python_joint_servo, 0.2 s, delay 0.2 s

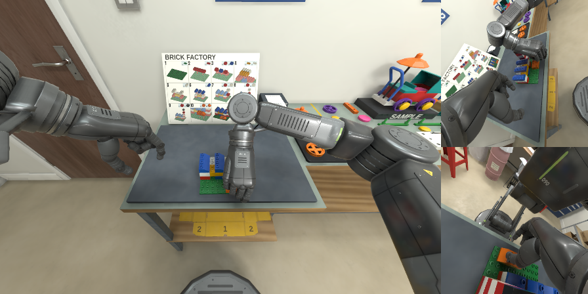R joints 99 23 -82 95 125 -104 -98, 386 -62 52, 0 0 -100, -100 6 0, 20, tips 15 23 124, 15 71 125, 7 44 72, -10 40 66, -21 39 59. L joints 115 65 -69 129 106 -75 16, 380 163 188, 1 0 -100, -59 81 -1, 32, tips 14 -14 124, 15 -79 125, 7 -44 74, -10 -40 66, -22 -39 60. Torso joints 158. Base. Head 0 34. Camera 183 2 436, 70 0 -72, 0 -100 0
right.servo_j([1.724, 0.405, -1.436, 1.662, 2.177, -1.820, -1.708])
right.gripper.move(0.020)
right.move_thumb(0.015, 0.023, 0.124)
right.move_index(0.015, 0.071, 0.125)
right.move_middle(0.007, 0.044, 0.072)
right.move_ring(-0.010, 0.040, 0.066)
right.move_little(-0.021, 0.039, 0.059)
left.servo_j([2.009, 1.140, -1.211, 2.260, 1.854, -1.305, 0.271])
left.gripper.move(0.032)
left.move_thumb(0.014, -0.014, 0.124)
left.move_index(0.015, -0.079, 0.125)
left.move_middle(0.007, -0.044, 0.074)
left.move_ring(-0.010, -0.040, 0.066)
left.move_little(-0.022, -0.039, 0.060)
torso.move(0.158)
base.move(0.000, 0.000, 0.000)
head.move(-0.002, 0.595)

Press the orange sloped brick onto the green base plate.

right.servo_j([1.716, 0.407, -1.472, 1.661, 2.159, -1.790, -1.732])
right.gripper.move(0.021)
right.move_thumb(0.015, 0.021, 0.125)
right.move_middle(0.006, 0.044, 0.073)
right.move_ring(-0.010, 0.040, 0.065)
left.servo_j([2.007, 1.137, -1.213, 2.255, 1.854, -1.305, 0.268])
left.move_index(0.015, -0.080, 0.125)
left.move_little(-0.021, -0.039, 0.060)
